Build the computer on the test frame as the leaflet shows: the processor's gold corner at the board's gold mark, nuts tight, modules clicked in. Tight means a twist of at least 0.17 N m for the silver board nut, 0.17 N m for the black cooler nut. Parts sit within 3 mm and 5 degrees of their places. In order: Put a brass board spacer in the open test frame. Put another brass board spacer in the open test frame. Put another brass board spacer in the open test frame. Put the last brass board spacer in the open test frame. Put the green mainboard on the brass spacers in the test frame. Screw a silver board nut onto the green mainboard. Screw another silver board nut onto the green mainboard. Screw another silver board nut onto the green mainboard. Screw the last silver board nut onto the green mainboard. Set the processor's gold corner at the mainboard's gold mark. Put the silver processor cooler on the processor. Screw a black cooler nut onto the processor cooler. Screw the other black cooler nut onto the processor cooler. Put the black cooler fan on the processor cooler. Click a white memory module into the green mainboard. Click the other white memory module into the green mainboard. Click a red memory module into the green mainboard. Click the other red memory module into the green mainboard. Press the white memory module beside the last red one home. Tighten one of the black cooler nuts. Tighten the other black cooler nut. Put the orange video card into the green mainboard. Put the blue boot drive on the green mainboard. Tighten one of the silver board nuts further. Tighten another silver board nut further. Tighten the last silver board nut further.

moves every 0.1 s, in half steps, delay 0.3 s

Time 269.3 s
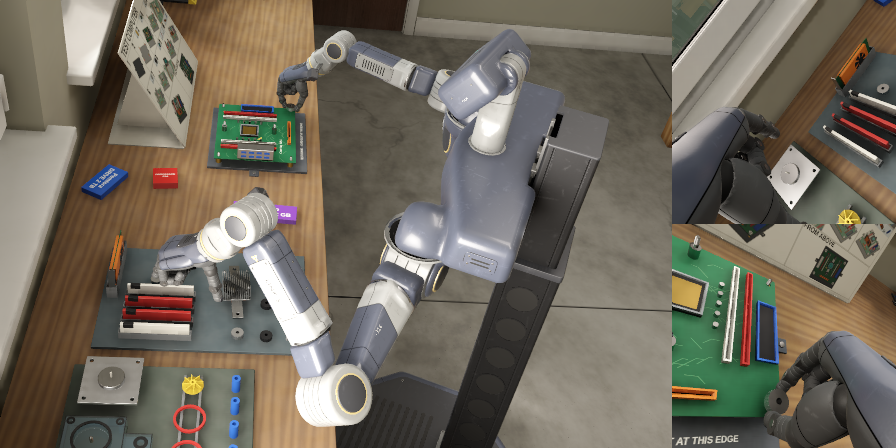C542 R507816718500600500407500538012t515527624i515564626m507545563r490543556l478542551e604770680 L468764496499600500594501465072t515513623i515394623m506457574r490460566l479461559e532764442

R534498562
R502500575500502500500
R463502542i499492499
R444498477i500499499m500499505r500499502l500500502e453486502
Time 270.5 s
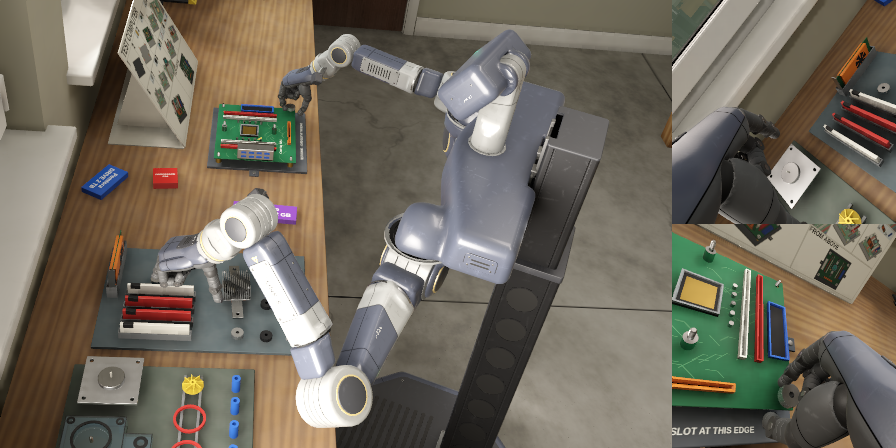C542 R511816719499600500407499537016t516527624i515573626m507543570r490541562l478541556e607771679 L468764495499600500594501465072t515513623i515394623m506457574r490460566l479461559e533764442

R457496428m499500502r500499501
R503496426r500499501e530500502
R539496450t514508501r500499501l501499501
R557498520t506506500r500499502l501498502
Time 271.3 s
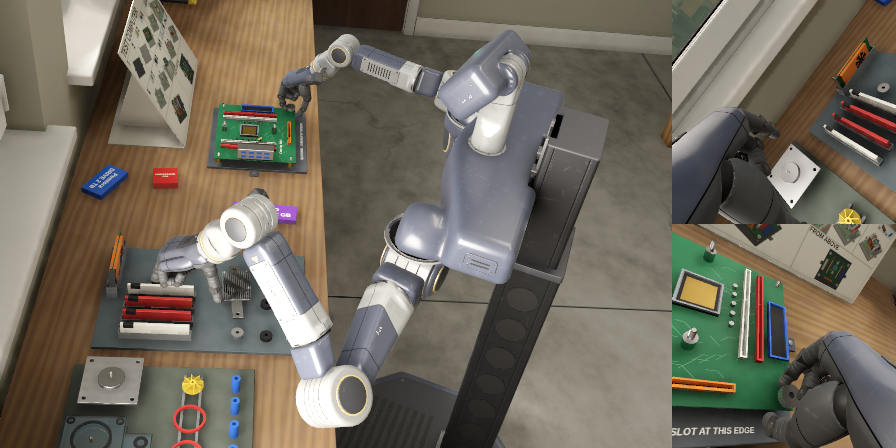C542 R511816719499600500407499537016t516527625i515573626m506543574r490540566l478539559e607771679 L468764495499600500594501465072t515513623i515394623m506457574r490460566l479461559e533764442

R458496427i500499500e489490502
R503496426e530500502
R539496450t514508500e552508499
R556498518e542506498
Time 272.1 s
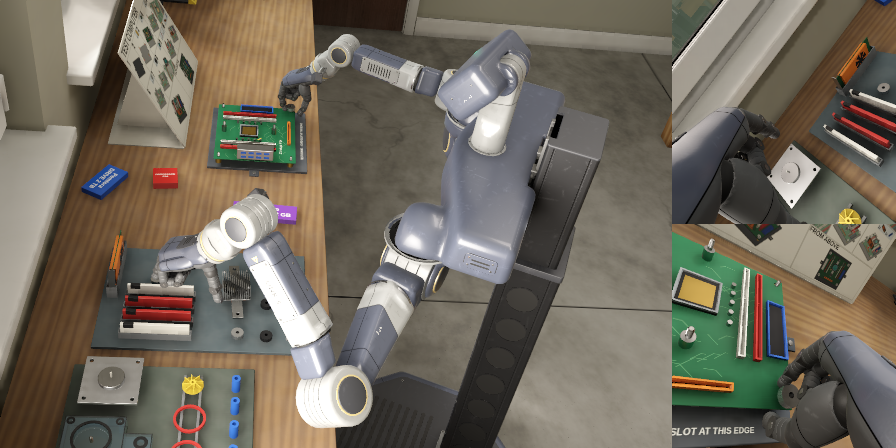C542 R511816719499600500407499537016t516527624i515573626m506544574r490540566l478539560e607770680 L468764495499600500594501466072t515513623i515394623m506457574r490460566l479461559e533764442

R458498427e487496502
R503496426e527504501
R538496448t515507501e554510498
R547498498t508506499i502490498e539506498
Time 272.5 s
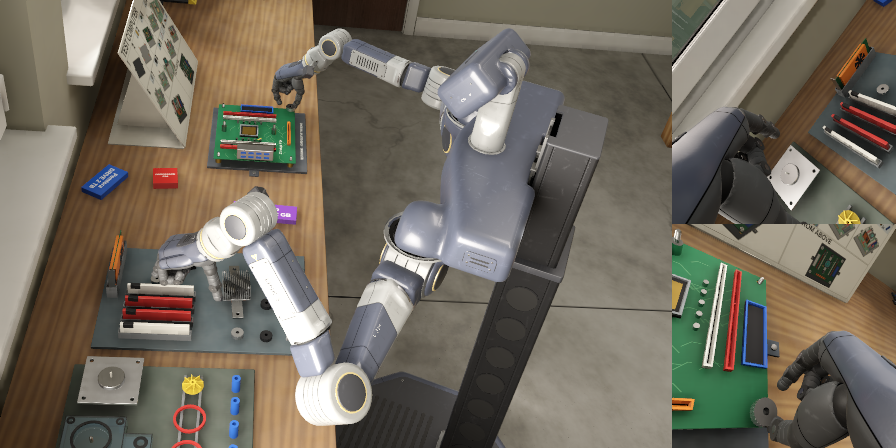C542 R504817719501600500408500539020t503520624i515567626m506544574r490540566l478539560e600768680 L468764496499600499594500465072t515513623i515394623m506457574r490460566l479461559e532764443

R539496544t502502500i504479498
R500496553t499500500i504480497
R456500532t498499500i502488497
R444502477i499500500
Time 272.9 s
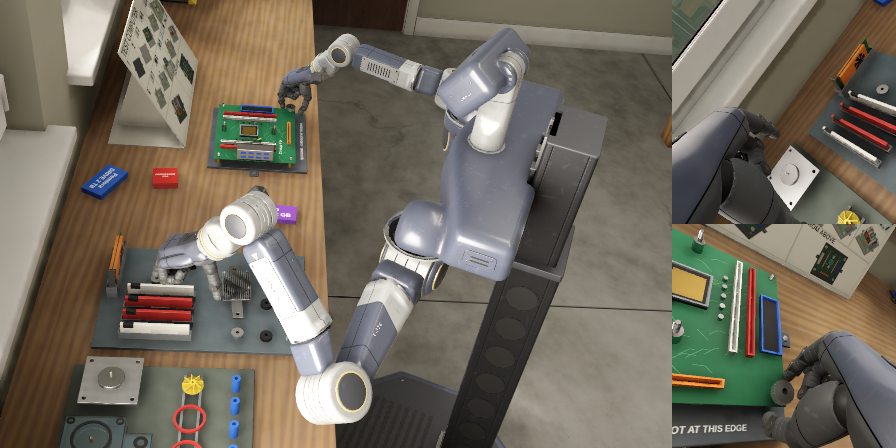C542 R512816720500600500408500539015t517527624i515571626m506544574r490540566l478539560e608769680 L468764495499600500594501465072t515513623i515394623m506457574r490460566l479461559e533764442

R459500431i498505501e491494501
R503498426e528498503
R539496447t515508501i499504501e555506499
R556498515e542506498
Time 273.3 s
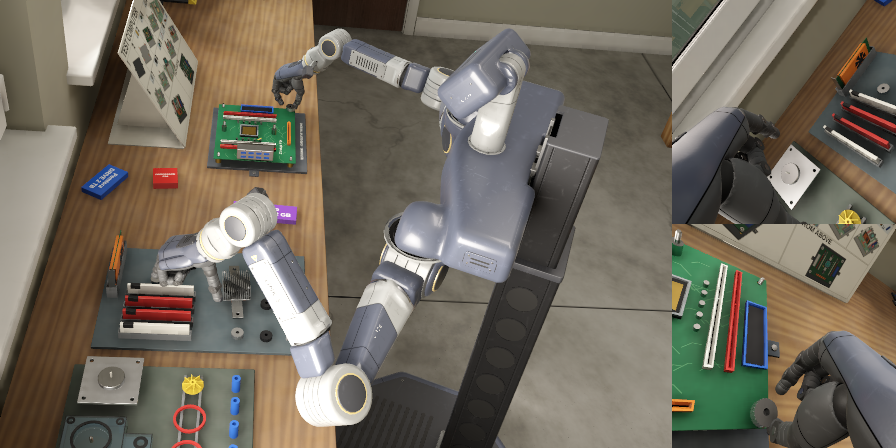C542 R504817719501600500408500539019t502520623i516564624m506544574r490540566l478539560e600768680 L468764496499600499594500465072t515513623i515394623m506457574r490460566l479461559e532764443

R545500566t501502500e507504500
R503502573t499500500e465496502
R462502540i500493499e439490502
R446498476t499499500i500498500
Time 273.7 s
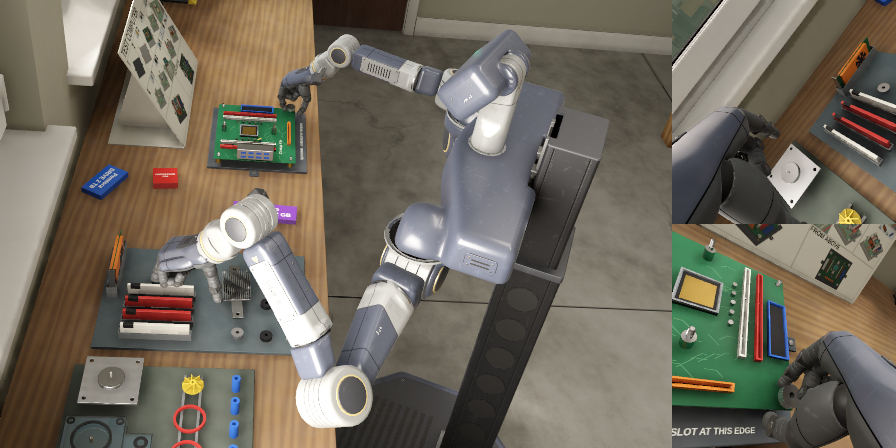C542 R511816719499600500407499537016t516527624i515573626m506544574r490540566l478539560e607769680 L468764495499600500594501466072t515513623i515394623m506457574r490460566l479461559e533764442

R459496429
R502496424t505501500
R539496447t514507501e555504499
R548498499t508507499i502489498e542500498
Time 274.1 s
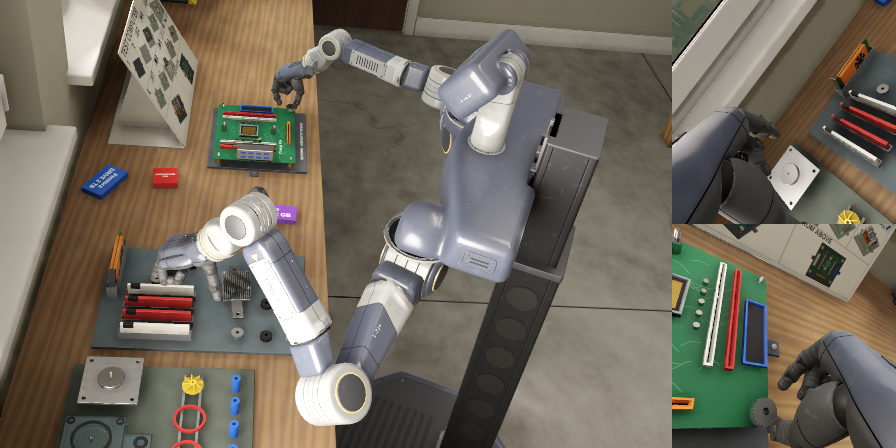C542 R504817719501600500408500539021t503520624i515568626m506544574r490540566l478539560e600768680 L468764496499600499594500465072t515513623i515394623m506457574r490460566l479461559e532764443

R540496545t502502500i504477498
R500498553t499500500i503479497
R456500532i502488497
R443500476i499500500
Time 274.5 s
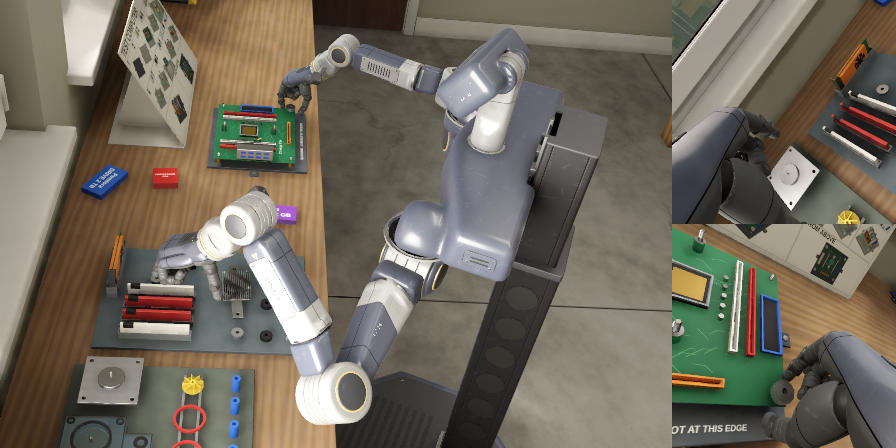C542 R512817720500600500408499539015t517527624i515570626m506544574r490540566l478539560e608769680 L468764495499600500594501465072t515513623i515394623m506457574r490460566l479461559e533764442

R460498430i499506501e491494501
R503496426i499507502e528496503
R539496447t515508501e555504499
R547498495t509507499e539510498
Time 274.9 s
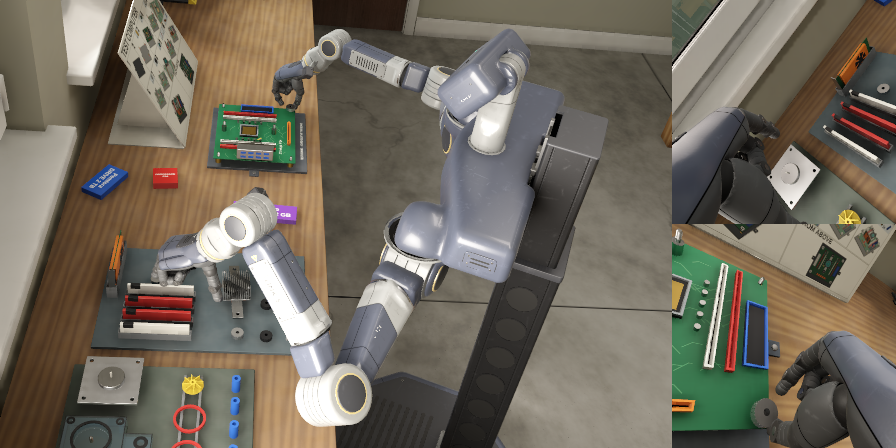C542 R504817719501600501408501539019t502520624i515564625m506544574r490540566l478539560e600768680 L468764496499600499594500465072t515513623i515394623m506457574r490460566l479461559e532764443

R538498542t502502499i504480498e509506499
R500498553t498500500i503480498
R457500533t497498500i501488498
R443502476i499499500
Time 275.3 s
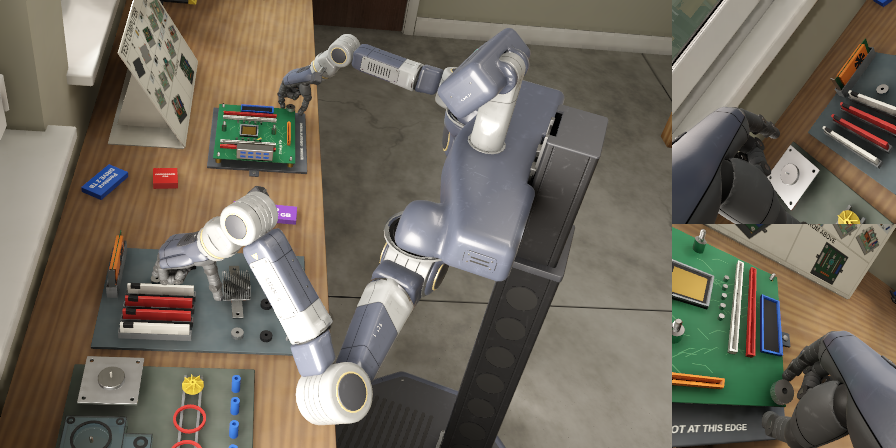C542 R511817720500600500408500538015t518528624i515571626m506544574r490540566l478539560e608769680 L468764495499600500594501465072t515513623i515394623m506457574r490460566l479461559e533764442

R458500434i499504501e488494501
R498496453t506502500i499506501
R527496487t516507501
R524498501t514510500
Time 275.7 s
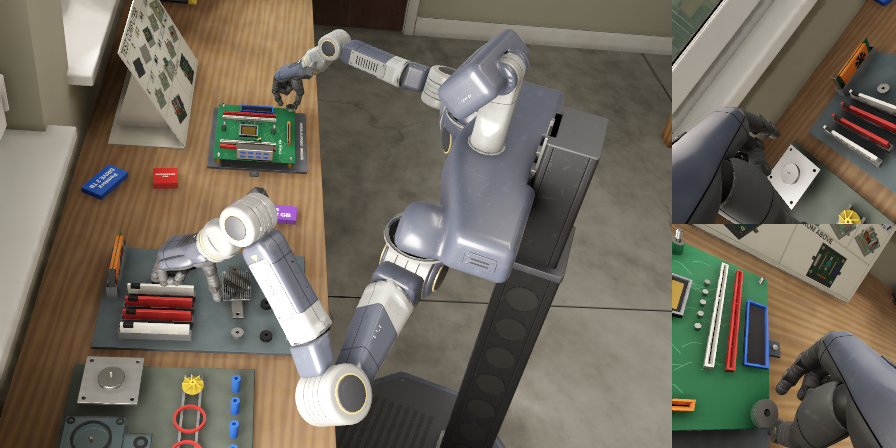C542 R504817719501600501408500539018t501521623i515563625m506544574r490540566l478539560e600767680 L468764496499600499594500465072t515513623i515394623m506457574r490460566l479461559e532764443

R512498499t509508499
Ri501496499
Rt502505499
Ri501495499
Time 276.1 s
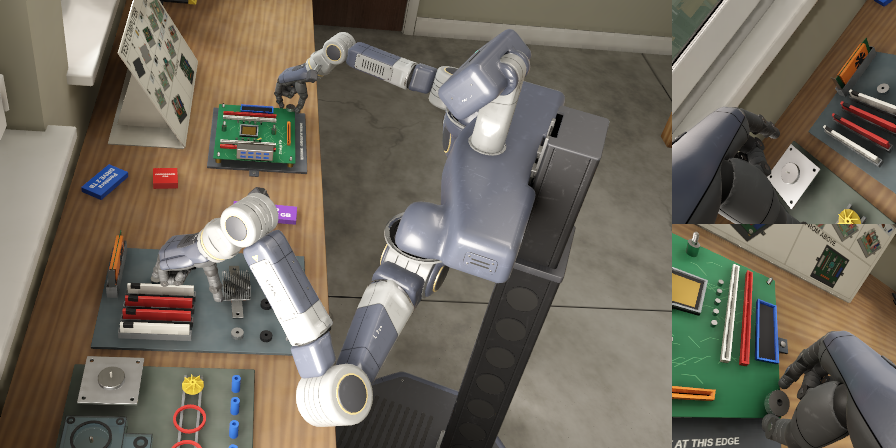C542 R507817718500600500408500538016t518525625i514570626m506544574r490540566l478539560e604768680 L468764495499600500594501465072t515513623i515394623m506457574r490460566l479461559e533764442

Rt499504500
Rt497504500i501494499
hold
Rt496504499i501493499
Rt496504499i502493499
Rt496503499i502492499
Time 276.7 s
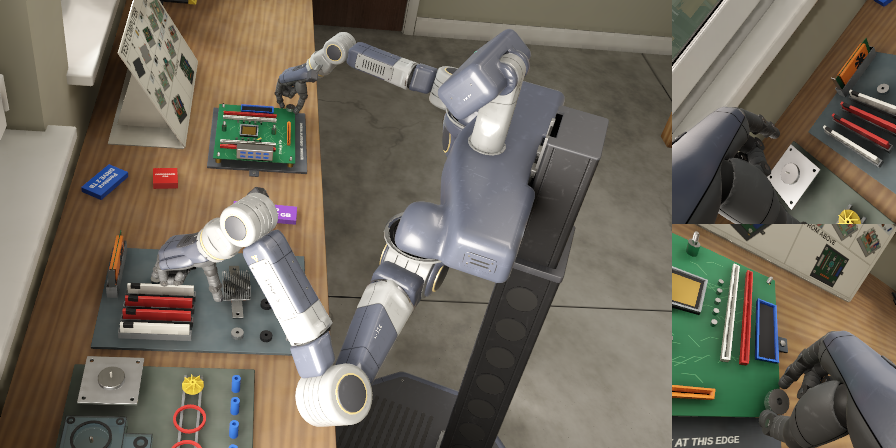C542 R507817719500600500408500538015t519527625i514570626m506544574r490540566l478539560e604768680 L468764496499600500594501465072t515513623i515394623m506457574r490460566l479461559e532764442

R506498479t496503499
R509498453t496503499i502491498
R520498472
R532498522t500498500i504481496e507502500
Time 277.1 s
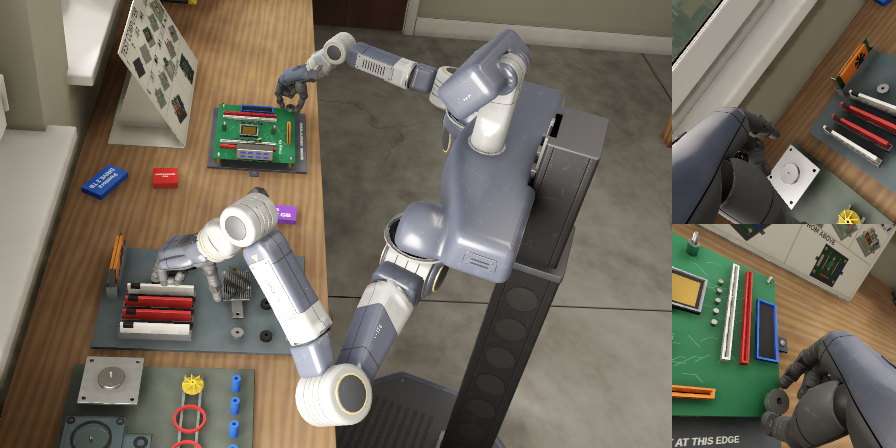C542 R508817718500600501408499539015t516528624i514572626m506544574r490540566l478539560e605768680 L468764496499600500594500465072t515513623i515394623m506457574r490460566l479461559e532764442

R513496549i504476496e478494503
R471496546t501497501i502482496
R445500501i500498500
R448502444i499507502
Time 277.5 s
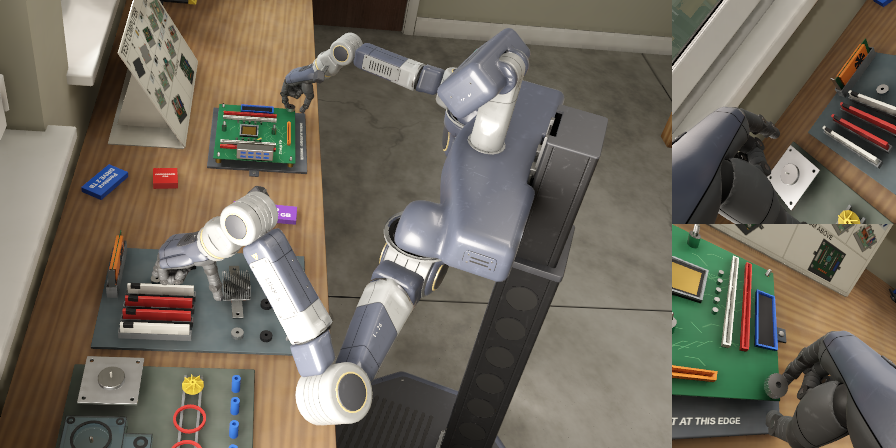C542 R511817722500600500408500539010t514528624i516563624m506544574r490540566l478539560e607768680 L469764495499600500594501465072t515513623i515394623m506457574r490460566l479461559e533764442

R484498426i498510503e516496502
R527498436t513506500
R554498490t512510499i499505501
R556500554t503503499i500502500
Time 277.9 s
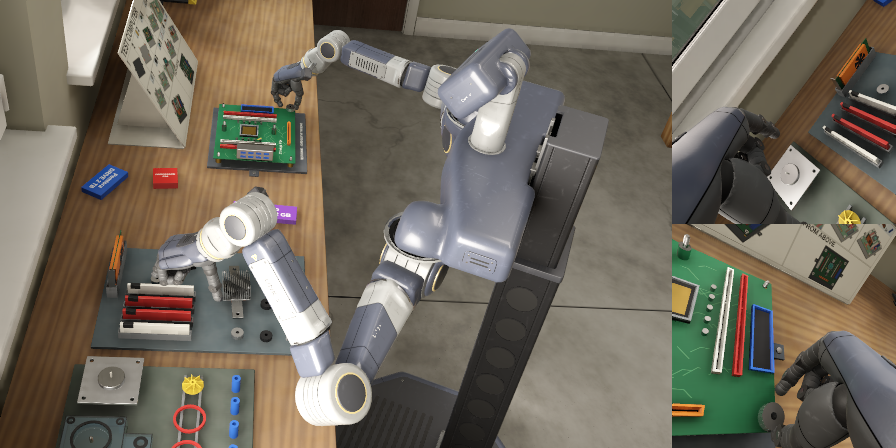C542 R504817716500600500408500538020t507518625i516563625m506544574r490540566l478539560e602767680 L468764496499600499594500465072t515513623i515394623m506457574r490460566l479461559e532764443

R519500572t499500500
R479502562i499493499e445488503
R448498501e442486503
R449496442i499499500e472490502
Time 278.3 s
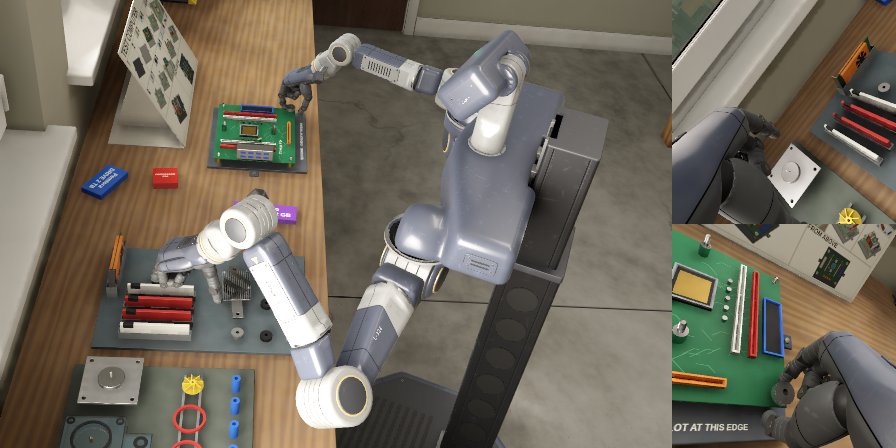C542 R511817721500600500407500538015t517527624i515570626m506544574r490540566l478539560e606769680 L468764495499600500594501465072t515513623i515394623m506457574r490460566l479461559e532764442

R484496426
R526496434t511506500
R545498477t510509499i502494499
R546498529t503503500i503482498
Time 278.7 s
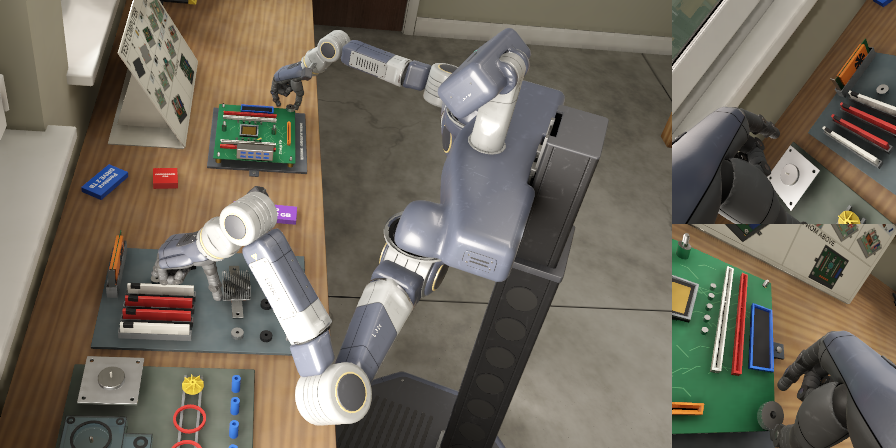C542 R505817718500600501408500539024t508519625i514573626m506544574r490540566l478539560e602767681 L468764497499600499594501465072t515513623i515394623m506457574r490460566l479461559e532764443

R520496554t500501500i504477497
R472498548t498499500i502485497e442490503
R447500500i500497500
R448500444i499504501
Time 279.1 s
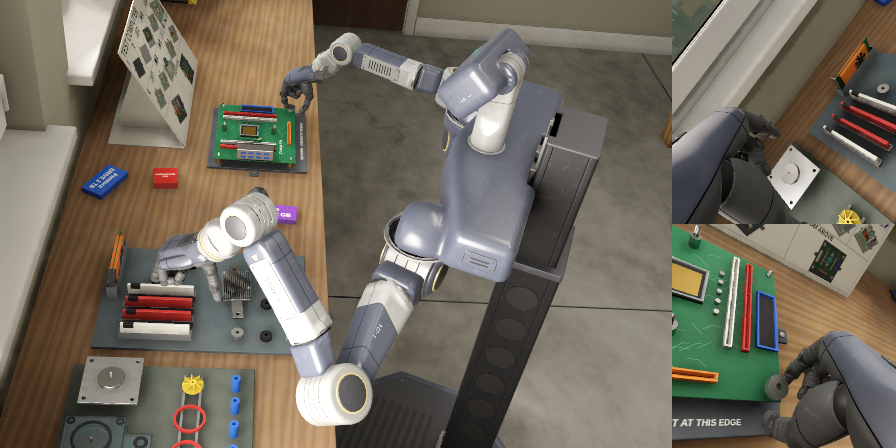C542 R511816722500600500408500538013t517527624i515567625m506544574r490540566l478539560e606768680 L469764495499600500594501465072t515513623i515394623m506457574r490460566l479461559e533764442

R483498425
R528498433t512505501i499504501e549500501
R547498473t513509500
R547498527t504504500i503484499
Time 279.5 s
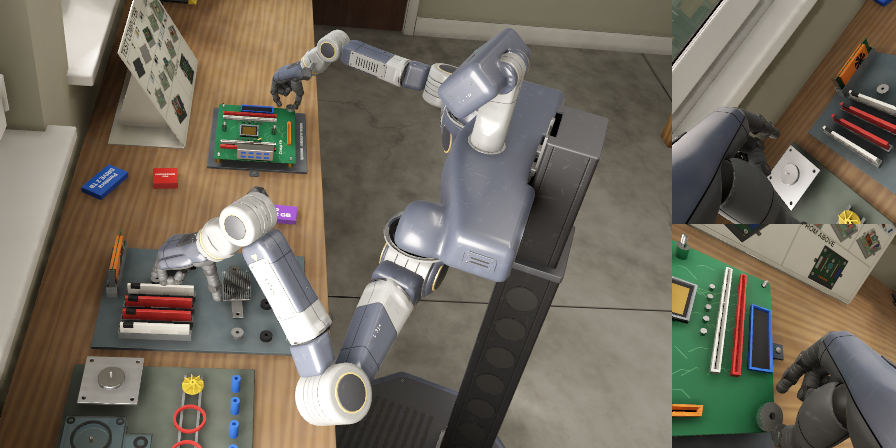C542 R505817718500600501408500539023t506519624i514571626m506544574r490540566l478539560e602767680 L468764497499600499594500465072t515513623i515394623m506457574r490460566l479461559e532764443

R518498553t500501500i504478498
R472498548t498499500
R445500501t498499500i500498499
R448500444i499503500e477488501
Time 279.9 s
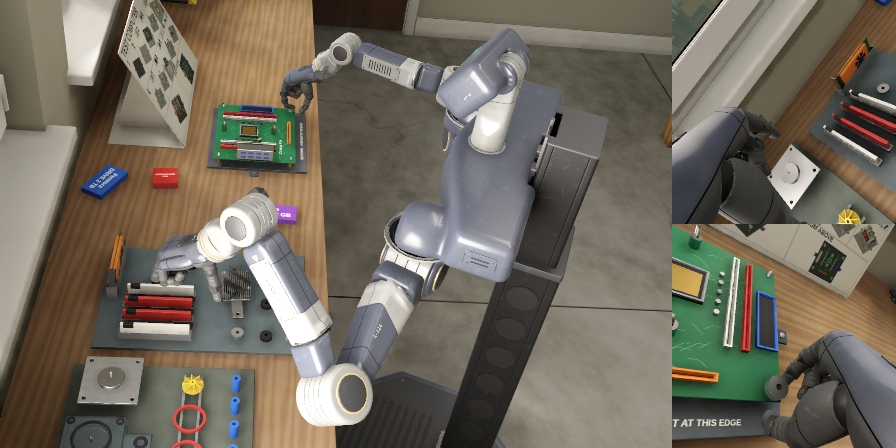C542 R511817722500600500408500538013t517527624i515567626m506544574r490540566l478539560e606768680 L468764495499600500594501465072t515513623i515394623m506457574r490460566l479461559e533764442

R486498425
R529498432t513505501i499503501
R545498474t513509500
R545498528t504503500i503484499
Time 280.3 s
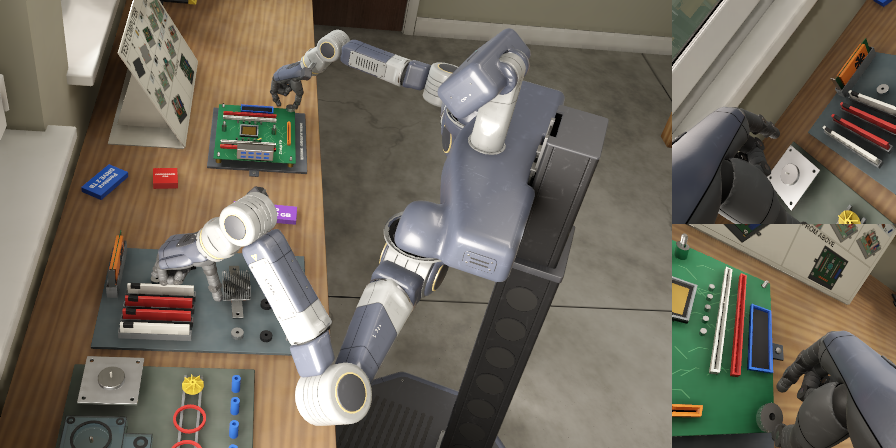C542 R505817718500600501408500539023t506520624i514571626m506544574r490540566l478539560e602766681 L468764497499600499594500465072t515513623i515394623m506457574r490460566l479461559e532764443

R518498553t500501500i504478498
R473498547t498499500i502488498e440492504
R445500501t498499500i500497499e442484503
R448500444i499503501
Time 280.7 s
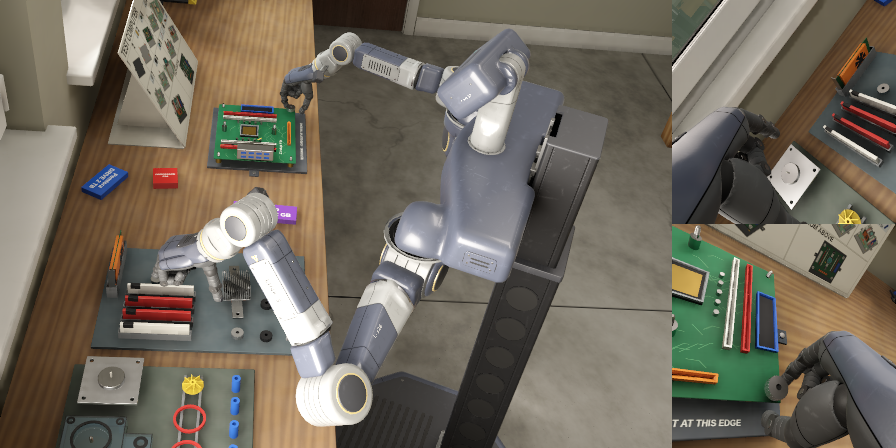C542 R511817722500600500408500538013t517527625i515568626m506544574r490540566l478539560e606768680 L468764495499600500594501465072t515513623i515394623m506457574r490460566l479461559e533764442

R486498425i499504501
R528498433t513506500
R547498476t512509500
R548498528t504503500i503484498e523506499
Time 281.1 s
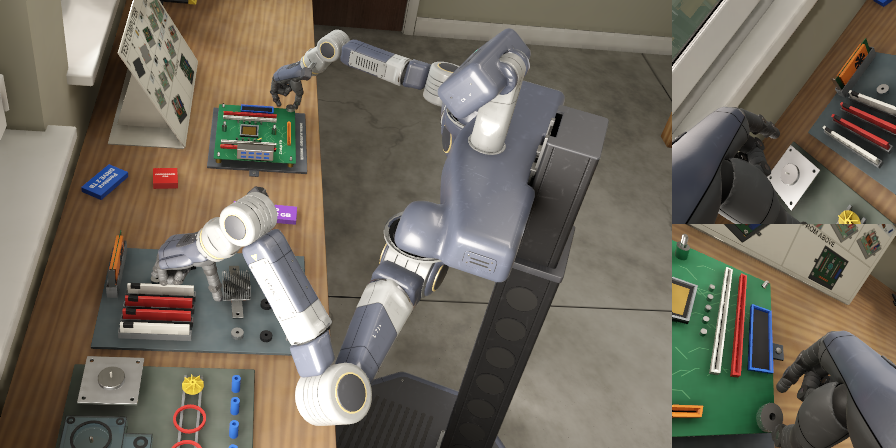C542 R505817718500600501408500539023t506519625i514571626m506544574r490540566l478539560e602766681 L468764497499600499594500465072t515513623i515394623m506457574r490460566l479461559e532764443

R518498553t499500500i504478497e484498501
R473498547i502487498
R447500500i500497500
R448500444i499503501
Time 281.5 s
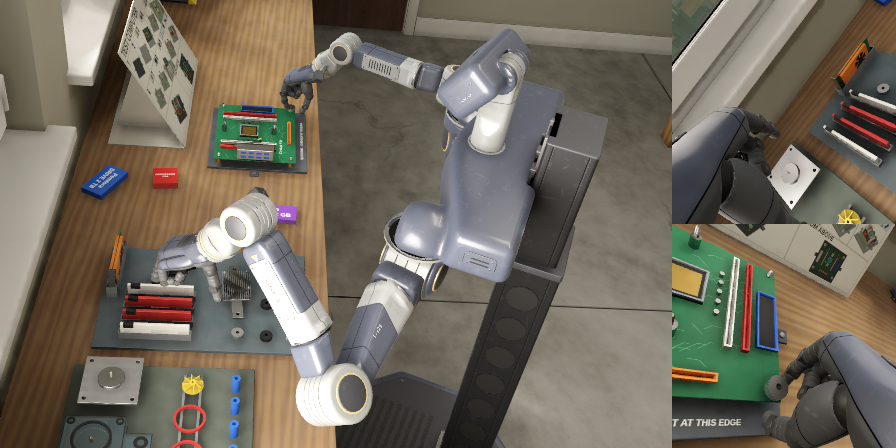C542 R511816722500600500408500538013t517527625i515567625m506544574r490540566l478539560e606767680 L469764495499600500594501465072t515513623i515394623m506457574r490460566l479461559e533764442

R486498425i499505501e514494503
R528496433t513506500e553498500
R545498474t513509500e549504498
R545498528t504503500i503484498
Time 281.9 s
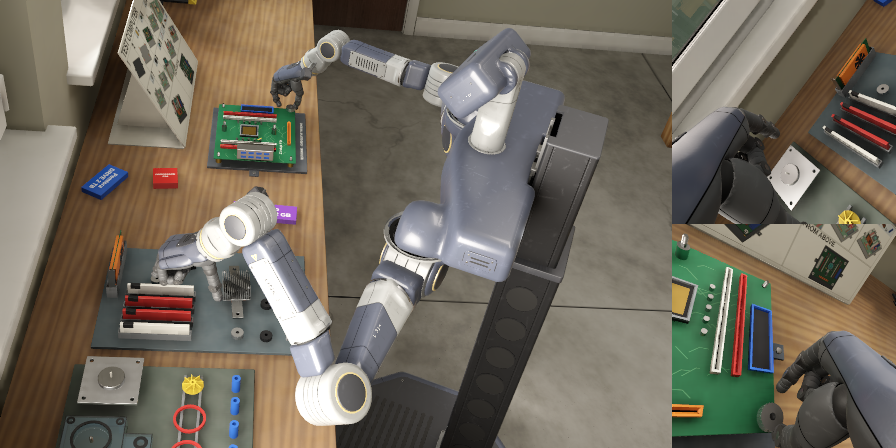C542 R505817718500600501408500539023t506519624i514571626m506544574r490540566l478539560e602766681 L468764497499600499594500465072t515513623i515394623m506457574r490460566l479461559e532764443

R518496553t499500500i504478497
R473498547i502487498
R447502500i500497500
R449500445i499503501e472490502
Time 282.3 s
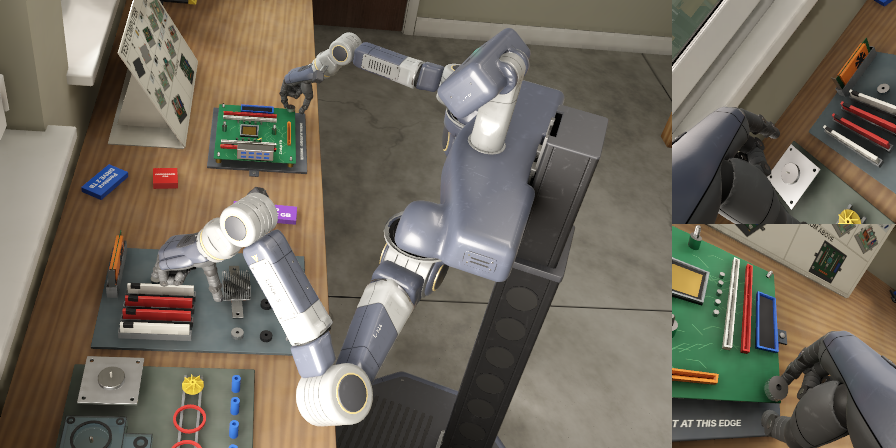C542 R511816722500600500408499538013t517527624i516567625m506544574r490540566l478539560e606767680 L468764495499600500594501465072t515513623i515394623m506457574r490460566l479461559e533764442

R486498425e517488503
R528498433t513506501
R545498474t513509500
R547498527t504503500i503484499
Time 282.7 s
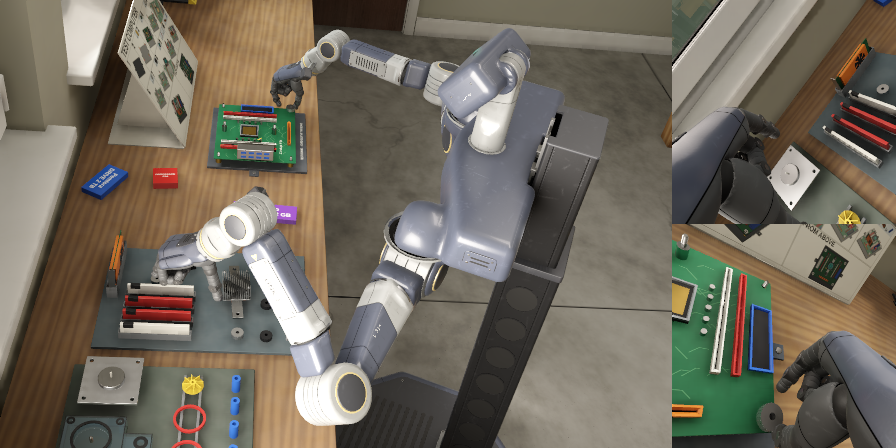C542 R505817718500600501408500539023t506520624i514571626m506544574r490540566l478539560e602765681 L468764497499600499594500465072t515513623i515394623m506457574r490460566l479461559e532764443

R518496553t499500500i503478498
R472498548i502487498
R447502500i500497499e443490502
R449500442i499503501e475486502
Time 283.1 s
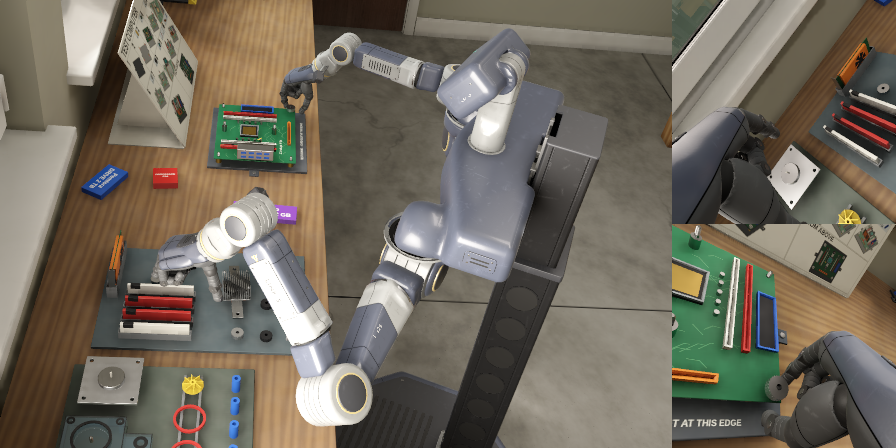C542 R511816722500600500408499538013t517527624i515568626m506544574r490540566l478539560e607767680 L468764495499600500594501465072t515513623i515394623m506457574r490460566l479461559e533764442

R483496442
R519496478t513505501
R526498499t514510500
R517498501t509509499i501496499
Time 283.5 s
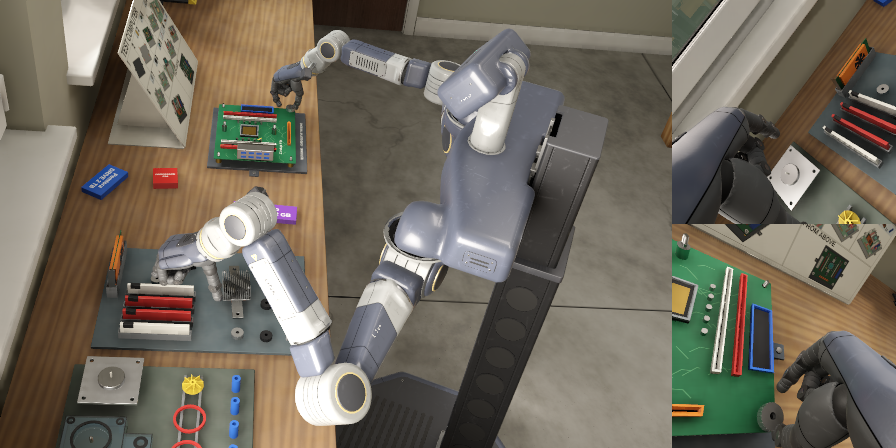C542 R504817718500600500408500539023t505518624i514568626m506544574r490540566l478539560e601765681 L468764497499600499594501465072t515513623i515394623m506457574r490460566l479461559e532764443

hold
Rt503506498i501496498
Ri501495498
Rt500505499i501494499
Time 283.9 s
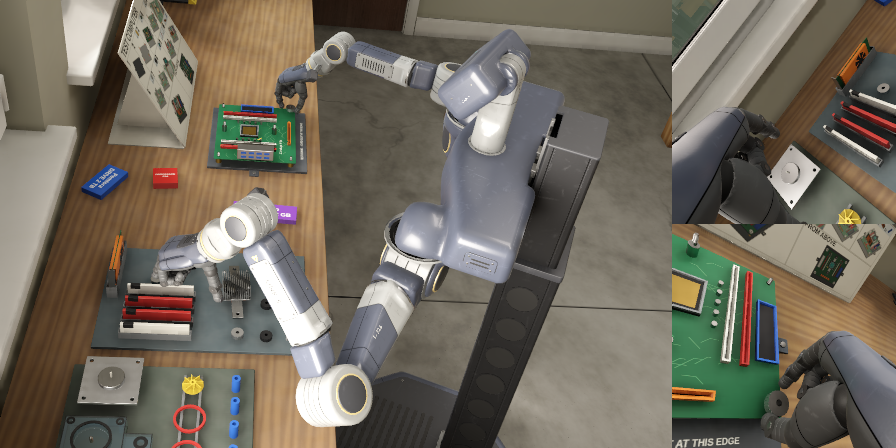C542 R507817718500600500408500538017t518526625i514570626m506544574r490540566l478539560e604766681 L468764496499600500594501465072t515513623i515394623m506457574r490460566l479461559e532764442

hold
Rt499504499i502494499
Rt498505499i502493499
hold
Rt497505499i501492499
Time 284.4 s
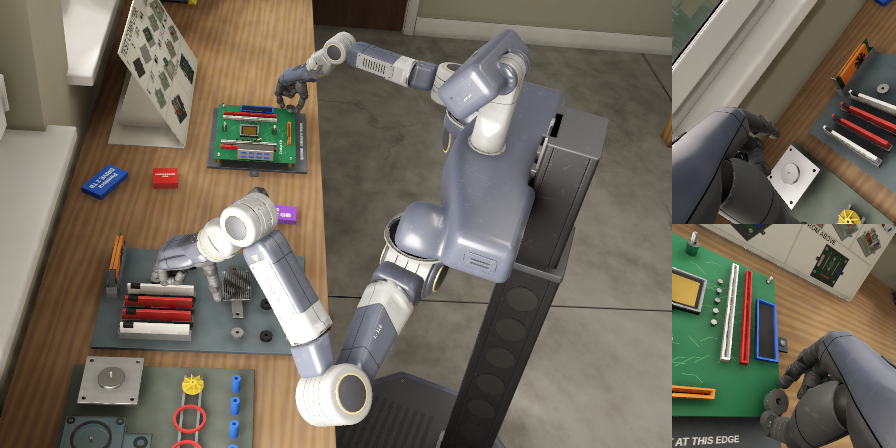C542 R507817719500600500408500538015t518526624i515570626m506544574r490540566l478539560e604766681 L468764496499600500594501465072t515513623i515394623m506457574r490460566l479461559e532764442

R502498489
R507498464t497504499
R515498458t497504499i502491498
R526498499t499499500i503486497
R524498539t500497501i504479496e491502501
R491496547t501496501i504482496e456496503
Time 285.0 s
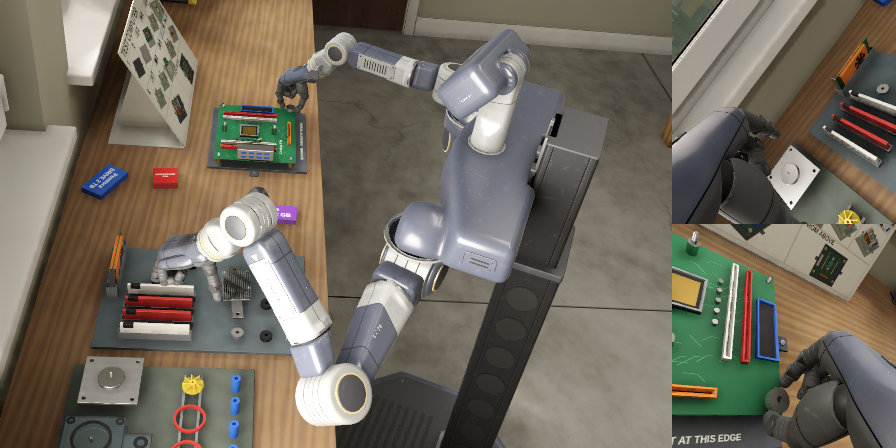C542 R509817717500600501408499540015t515530624i513577627m506544574r490540566l478539560e608766681 L468764496499600499594500465072t515513623i515394623m506457574r490460566l479461559e532764443

R455498523i502489497e436494502
R446500466i499504501e458492502
R468498430i498509503e497492502
R512498427t508504500i498509503
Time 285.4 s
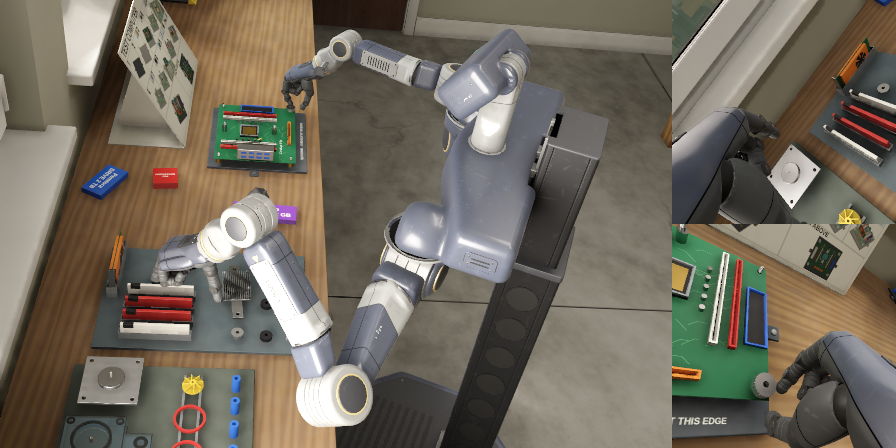C542 R508816723500600500408500538009t515527624i517558623m506544574r490540566l478539560e601766680 L469764495499600500594501465072t515513623i515394623m506457574r490460566l479461559e533764442

R544496461t515510500i499505501
R557498532t505505499i499503500
R538500571t500501500
R496502570e461494502
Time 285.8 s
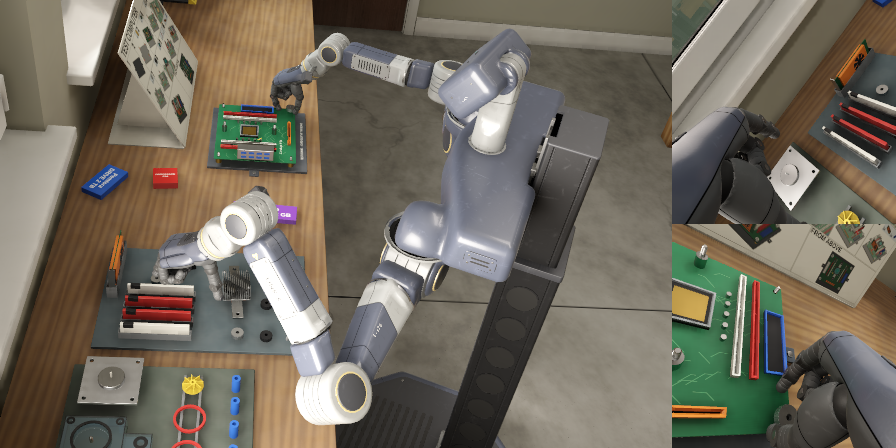C542 R506817713500600500407500538015t514524625i516566625m506544574r490540566l478539560e607765681 L468764496499600500594501465072t515513623i515394623m506457574r490460566l479461559e532764442

R456500527i499495499
R445498465i500498500
R467496426
R512496427e537494502
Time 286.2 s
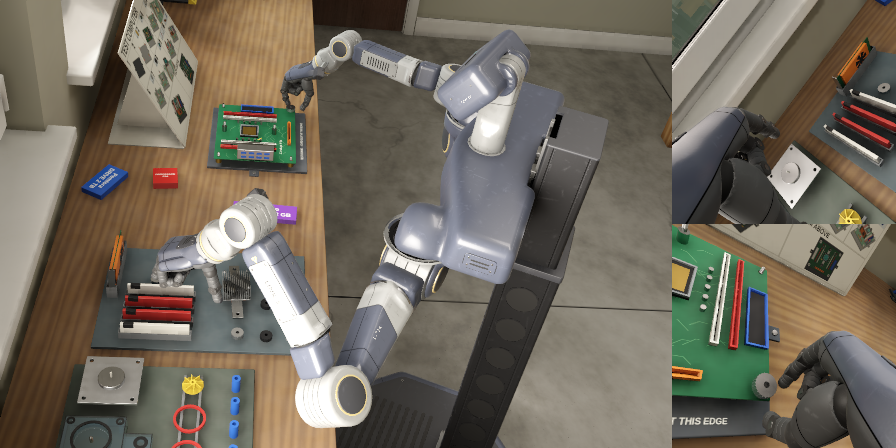C542 R508817724500600499407500538015t516527624i515569625m506544574r490540566l478539560e601765681 L468764496499600500594501465072t515513623i515394623m506457574r490460566l479461559e532764442

R542496458t514509500
R549498508i502487499
R535496549t501501500i504477498
R493500558i502487498
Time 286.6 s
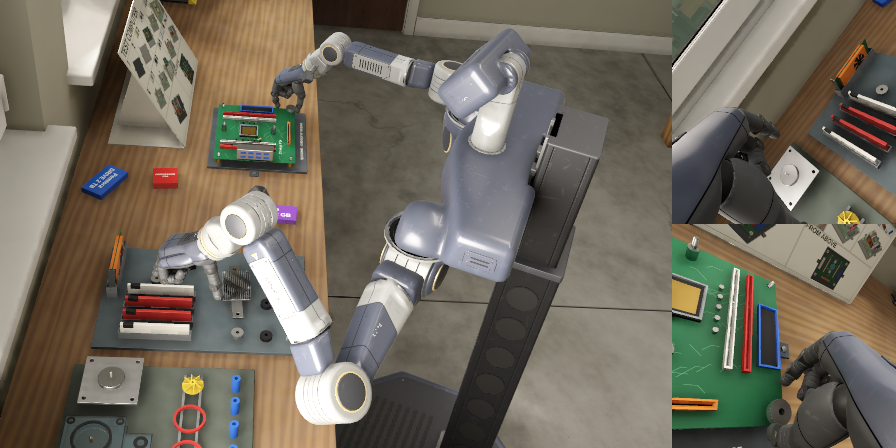C542 R507817716500600501408499540024t513524625i512583627m506544574r490540566l478539560e607764681 L468764497499600499594500465072t515513623i515394623m506457574r490460566l479461559e532764443

R453502524t498499500i501492498e435492503
R443502466i499501500e458486502
R467496429i499504501
R510496426t508503500i499504501
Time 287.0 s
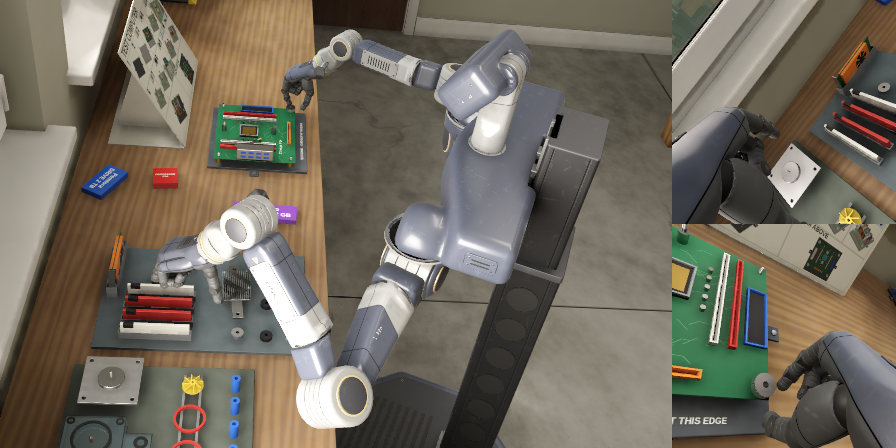C542 R508817723500600500408500538012t516527624i516563625m506544574r490540566l478539560e601765681 L469764495499600500594501465072t515513623i515394623m506457574r490460566l479461559e533764442

R541496453t516506501i500501500
R547496505
R534496547t501501500i503480498e500506500
R491498552i503483498e456498503
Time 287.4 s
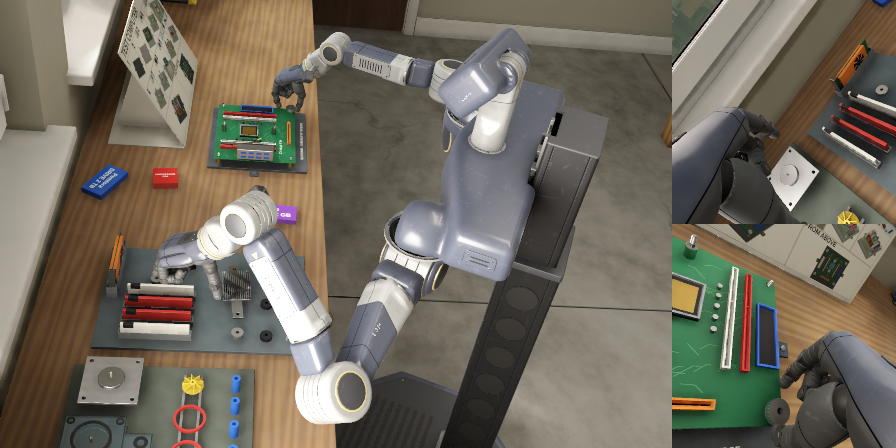C542 R508817717500600501408499540022t513525624i513580627m506544574r490540566l478539560e607764681 L468764497499600499594500465072t515513623i515394623m506457574r490460566l479461559e532764443

R452500522t498500500i501493499e436494502
R443500466i500501500e455494501
R465498437i499504501e491494501
R504498459i499504501
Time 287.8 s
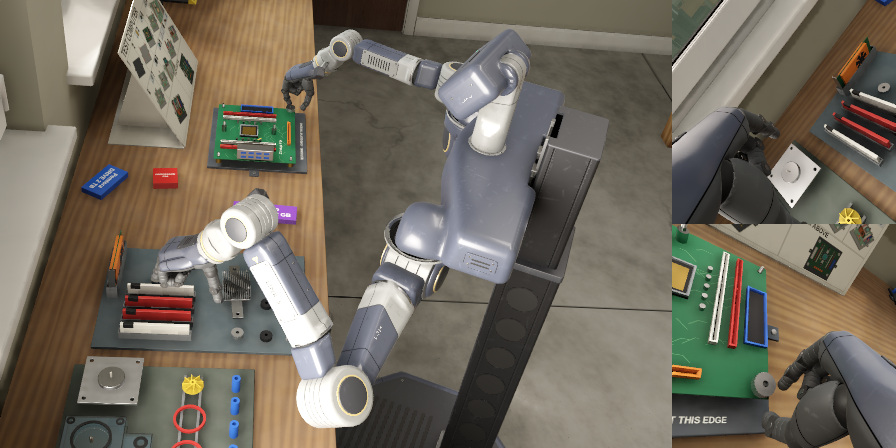C542 R508817723500600500408500538012t516527624i516564625m506544574r490540566l478539560e601765681 L469764495499600500594501465072t515513623i515394623m506457574r490460566l479461559e533764442

R528496491t516508500
R522496500t515509500
Ri501496499
Rt504505499
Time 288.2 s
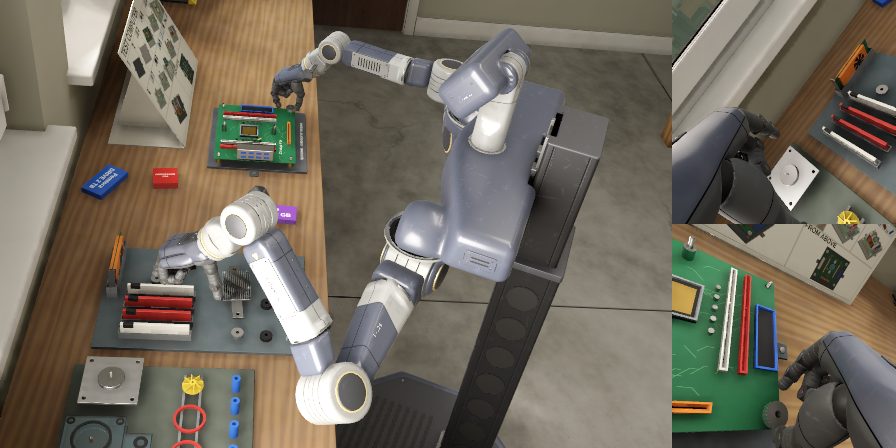C542 R506817718500600500408500538020t510522625i514571626m506544574r490540566l478539560e604764681 L469764496499600499594501465072t515513623i515394623m506457574r490460566l479461559e532764443

Ri500499500
Rt500504499
Rt499503499
Rt498503500
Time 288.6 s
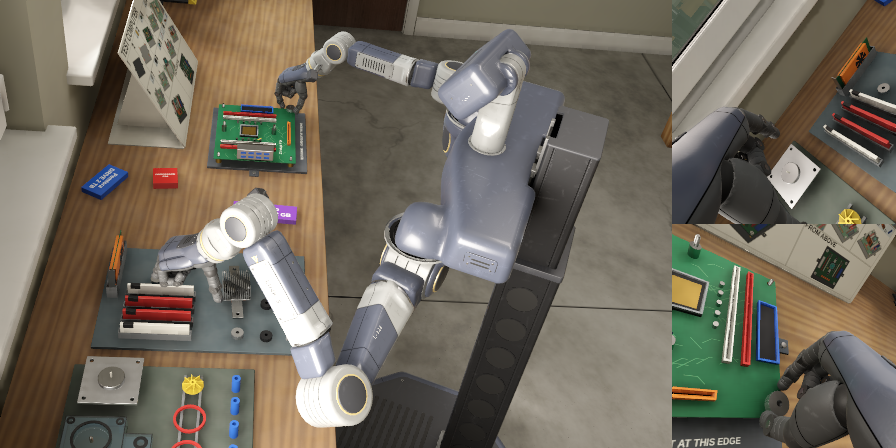C542 R507817718500600500407500538013t520527624i515567625m506544574r490540566l478539560e604765681 L468764495499600500594501465072t515513623i515394623m506457574r490460566l479461559e532764442

Rt497503500
R502498499500496500500t497501500i500502500
R502498499500482500500t497500500
R501498502500472500500t497500500
R501498502500468500500t497499500
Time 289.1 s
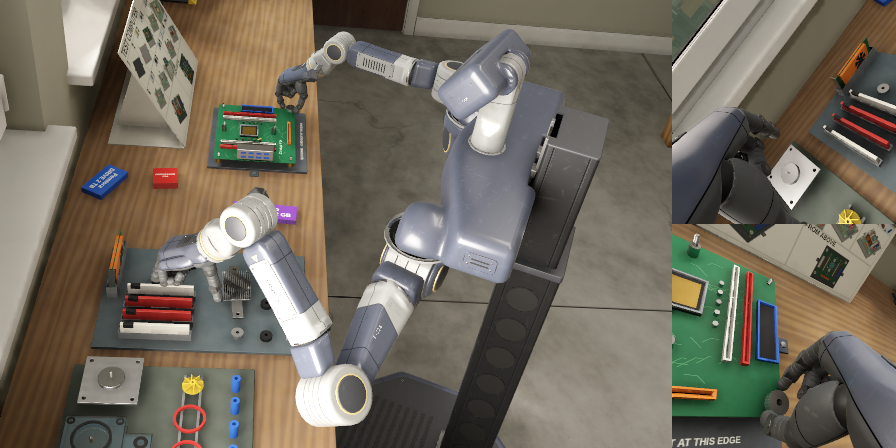C542 R507816718500600500407500537014t518527625i515568626m506544574r490540566l478539560e604765681 L468764496499600500594501465072t515513623i515394623m506457574r490460566l479461559e532764442

R502498499500468500500t497499499
R501500497500468500500
R502500499500474500500t500499500
R502500499500486500500
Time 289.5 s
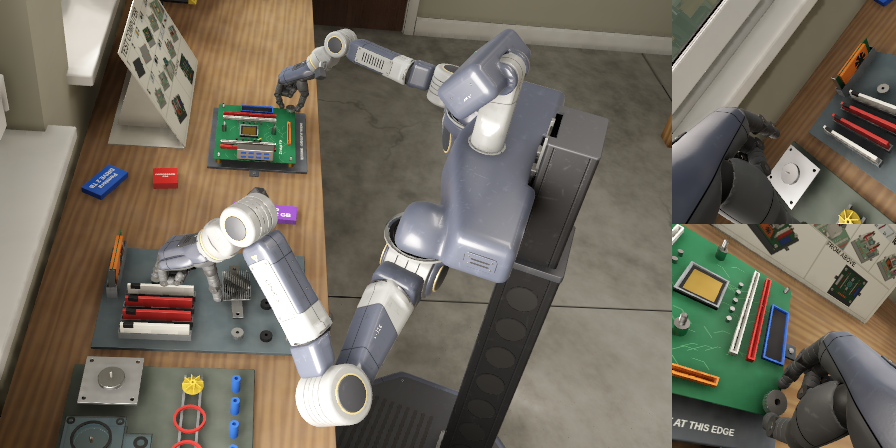C542 R507816718500600500401500515016t515526625i515569626m506544574r490540566l478539560e601767680 L468764496499600500594501465072t515513623i515394623m506457574r490460566l479461559e532764442

hold
hold
hold
hold
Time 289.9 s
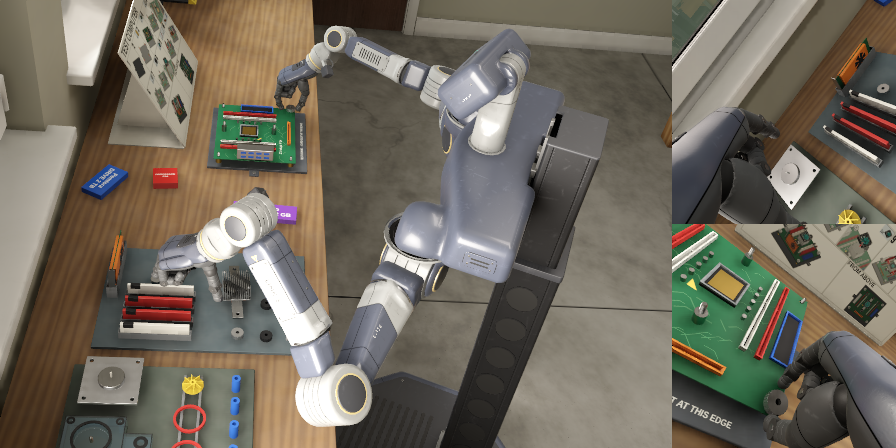C542 R507817718500600500400500502017t514525624i515569626m506544574r490540566l478539560e599768680 L468764496499600500594501465072t515513623i515394623m506457574r490460566l479461559e532764442

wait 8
R502498496t501503500i500497500
Rt501506500i500494500e503494501
hold
Rt500501500i500494500
Rt500499500i500494500
